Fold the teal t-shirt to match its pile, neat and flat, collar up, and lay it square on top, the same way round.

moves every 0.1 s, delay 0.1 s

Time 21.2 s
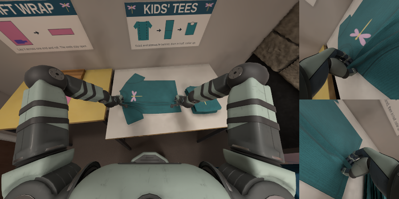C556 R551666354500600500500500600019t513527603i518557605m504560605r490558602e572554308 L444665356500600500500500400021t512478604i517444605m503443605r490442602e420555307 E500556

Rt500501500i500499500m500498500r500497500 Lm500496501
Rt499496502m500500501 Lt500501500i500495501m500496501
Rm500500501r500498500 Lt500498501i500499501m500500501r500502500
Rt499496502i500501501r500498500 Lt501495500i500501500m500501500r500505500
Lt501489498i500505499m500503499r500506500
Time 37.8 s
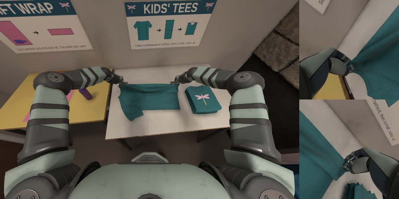C556 R552649386500600500500500600000t516538603i521550605m503547604r490543602e577561307 L443648387500600500500500400000t513465602i514451605m503453604r490457602e419561307 E500556

R499507507 L500507507
R500506505 L500506506
R500503503 L500503503
hold
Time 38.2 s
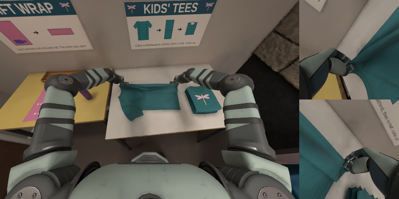C556 R552653390500600500500500600000t516538603i521550605m503547604r490543602e573566309 L443652391500600500500500400000t513465602i514451605m503453604r490457602e422566309 E500556

hold
hold
hold
hold
hold
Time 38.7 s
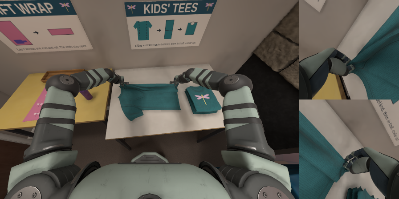C556 R552653390500600500500500600000t516538603i521550605m503547604r490543602e573566309 L443652391500600500500500400000t513465602i514451605m503453604r490457602e423566309 E500556

L500500499
R500502501501500501500 L500501502
R500504505 L500504505501500500500
R500507509501500500500 L500507508502500500500
R500509510502500499500 L500509510502500500500
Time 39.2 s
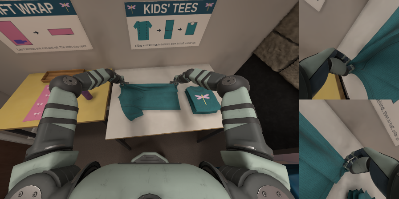C556 R552654393499600501500499600000t516538603i521550605m503547604r490543602e572568310 L443654393500600501500501400000t513465602i514451605m503453604r490457602e424568310 E500556

R500510511502500500500 L500509512502500500500
R500510511502500500500 L500510512502500500500
R501510511 L500510511
R500509510 L500509510
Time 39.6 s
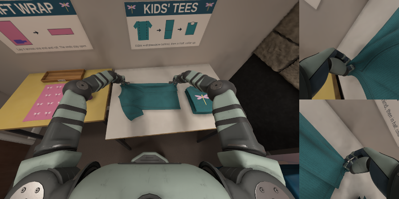C556 R552659398500600503500497600000t516538603i521550605m503547605r490543602e566575311 L443658398500600503500503400000t513465602i514451605m503453604r490457602e429575311 E500556

R500508508 L500508508
R500506505 L500506506t503476488
R500502502501500500500t500517492i496485495m501495498r500501500 L500502502501500500500t502482492i503515494m500505498r500499500
Rt498503499i497493498m500499500r500504500 L501499499t501496499i503507498m500500499r500495500
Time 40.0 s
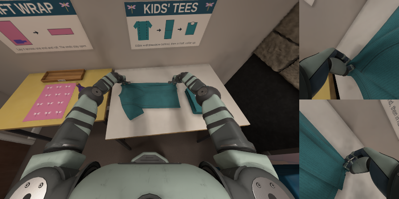C556 R552663402500600503500497600000t516538603i521550606m503547605r490543602e559584311 L443662403500600503500503400000t513465603i514451605m503453604r490457602e438584311 E500556

R500498498501500500500t497491502i498500500m500503501r500507500 L500497498502500500500t499506502i503500500m500497501r500493500
R500498498502500500500i498498499m500502500r500505500 L500498498t499507502
R500498498t497489501i498502499m500505500r500506500 Lt498510502i501496500m500495501r500494500
R501498498501500500500t499495500i499500500m500501500r500501500 L501499498501500500500t499505501i501498500m500499500r500498500
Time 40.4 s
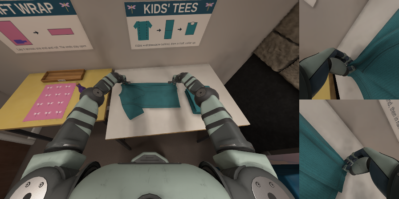C556 R552663403500600505500495600006t513530604i518549605m503549605r490549602e558586311 L443662404500600505500505400007t513470604i517451605m503450605r490450602e438585311 E500556

R500498498501500500500t500496500i500504500m500504500r500504500 L500498498502500500500t500504500i500496500m500496500r500496500
R500498498502500500500t500499500i500502500m500501500r500502500 L500498498t500499499i500499500m500500499r500499500
R500497498t500496500i500505500m500505500r500505500 L500497498501500500500t500502499i500497500m500496500r500496500
R500497498501500500500t500499500i500502500m500502500r500502500 L501498498501500500500t500501500i500499500m500499500r500499500
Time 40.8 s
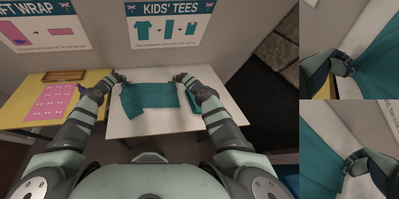C556 R552663404500600507500493600014t513526604i517552605m503552605r490553602e558585311 L443662404500600507500507400014t512474604i518447605m503447605r490447602e438586311 E500556

R500498498501500500500t500496500i500504500m500504500r500504500 L500498498502500500500t500504500i500496500m500496500r500496500
R500499498501500500500t500499500i500501500m500501500r500501500 L500498498t500502500i500498500m500499500r500499500
R500498498502500500500t500495500i500505500m500504500r500504500 L499497498t500505500i500495500m500495500r500496500
R500498498t500499500i500501500m500501500r500501500 L500498498501500500500t500502500i500499500m500499500r500499500
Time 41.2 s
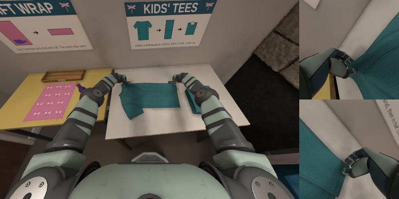C556 R552662404500600508500492600020t512523604i517556605m503556605r490556602e558586311 L443661405500600509500509400020t512477604i518444605m503444605r490443602e438586311 E500556

R501497499t500496500i500504500m500504500r500504500 L500498498502500500500t500504500i500496500m500496500r500496500
R500498498501500500500t500493500i500506500m500507500r500507500 L500498498t500506500i500494500m500494500r500493500
Rt500492500i500508500m500508500r500508500 Lt500507500i500493500m500492500r500492500
R500498497 Li500495500
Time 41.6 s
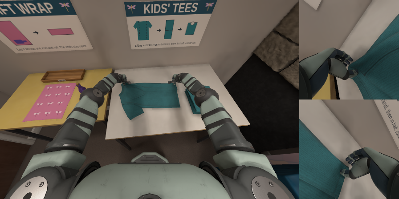C556 R552662405500599510500490599032t512517604i517562605m503562605r490562602e558586311 L443661406500599510500510401032t512483604i518438605m503438605r490438602e438586311 E500556

hold
hold
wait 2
R500495496t500499500m500501500r500501500 L500491494
R500491495i500501500 L501484491500499500500
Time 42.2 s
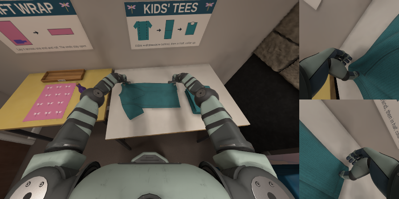C556 R552662405500599510500490599040t512513604i517566605m503566605r490566602e558586311 L443661406500599510500510401039t512486604i518435605m503434605r490434602e438586311 E500556

R500488494t500498500i500502500m500502500r500502500 L502480490499499500500
R501488494499500500500m500501500 L506481488t500502500i500499500m500499500r500499500
R501488494t500497500i500503500m500503500r500503500 L510485488499500500500i500498500
R500489494499500500500t500498500i500501500m500501500r500501500 L514492489498500500500i500499500
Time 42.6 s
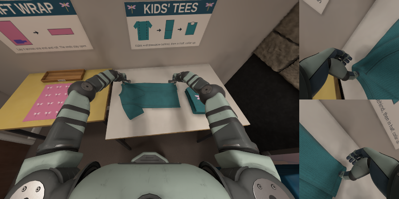C556 R552658404500600510500490600043t512512604i517567605m503567605r490568602e561581311 L445654403500600509500509400040t512487604i518434605m503434605r490434602e432575311 E500556

R499489494499500500500t500496500i500503500m500504500r500503500 L521495489t501503500i500497500m500498500r500497500e506497502
R499491493498500500500t501499500i500501500m500501500r500501500 L529495489498500500500t501502500i500499500m500499500r500499500e510499501
R500493492t501497500i500504500m500503500r500504500 L534496489t500504500i500496500m500496500r500496500e516499503
R499496491 L538497489498500500500t500501500i500499500m500499500r500499500
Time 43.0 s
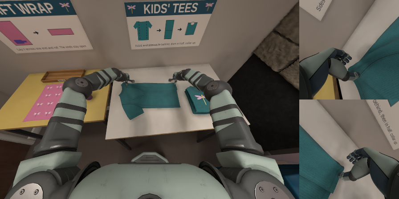C556 R552655402500600508500492600049t512509604i517570605m503570605r489570602e564575311 L453652398500600507501507400044t513489604i518432605m503432605r490431602e432571311 E500556

R498498491499500500500i500502500m500502500e505501498 L538497490t500504500i500496500m500496500r500496500
R497500491e504503499 L536498491499500500500
R496501490499500500500t500499500e502500500 L534500492499500500500
R495501489 L531503493
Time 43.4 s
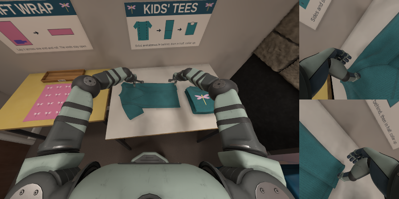C556 R551654399500600507500493600053t513507604i517572605m503572605r489573602e567573311 L469651395500600505500505400051t513493604i518429605m503429605r490428602e441570312 E500556

R495502489499500500500 L528505493
R494503489 L527507493
R494504490499500500500 L524508494
R494504491 L520508496
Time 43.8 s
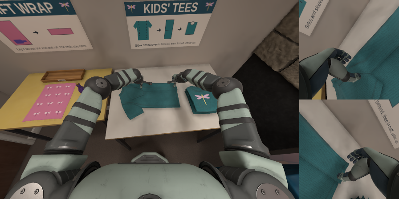C556 R549655395500600505500495600054t513506605i517572605m503572605r489573602e569571310 L483653392500600504500504400053t513494604i518428605m503428605r490427602e450572312 E500556

R495504492 L517507496
R496504493 L514506497
R498502496 L507503497
hold
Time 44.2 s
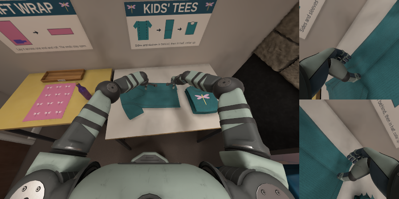C556 R547657392500600505500495600054t513506605i517572605m503572605r489573602e570571310 L491656391500600504501504400053t513494604i518428605m503428605r490427602e458577311 E500556

hold
hold
R499499498
hold
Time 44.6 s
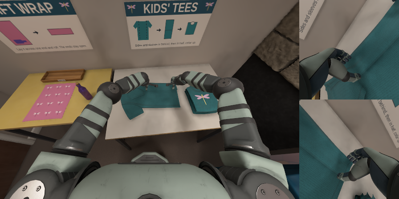C556 R546657392500600505500495600054t513506605i517572605m503572605r489573602e570571310 L491657391500600504501504400053t513494604i518428605m503428605r490427602e459577311 E500556

L498499497
hold
hold
hold
R499499497 L499498497
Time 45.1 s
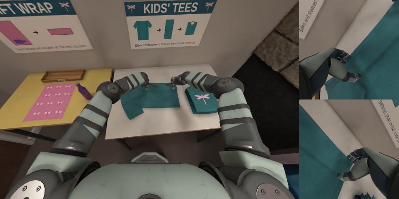C556 R546657392500600505500495600054t513506605i517572605m503572605r489573602e570571310 L491657391500600504501504400053t513494604i518428605m503428605r490427602e458577311 E500556

R499499495 L499498495 B503500500
R500499492 L498499491 B507500500
R500499490 L498500489 B510500500
R499500488 L499501487 B512500500
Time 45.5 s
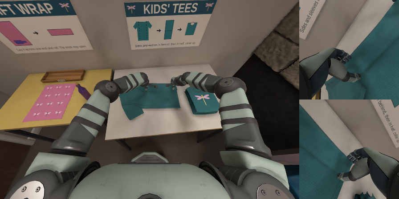C556 R546657390500600505500495600054t513506605i517572605m503572605r489573602e571570310 L491656389500600504501504400053t513494604i518428605m503428605r490427602e456576312 E500556

R499500486 L499500485 B513500500
R500499484 L499499484 B514500500
R500498484 L499499484 B514500500
R500499485 L499498485 B513500500
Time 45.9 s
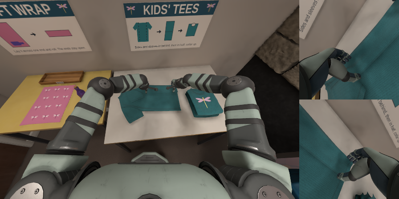C556 R546657384500600505500495600054t513506605i517572605m503572605r489573602e575567308 L491657383500600504501504400053t513494604i518428605m503428605r490427602e452572311 E500556

R499499488 L499499487 B511500500
R499499491 L499499490 B508500500
R499499493 L499499493 B505500500
hold
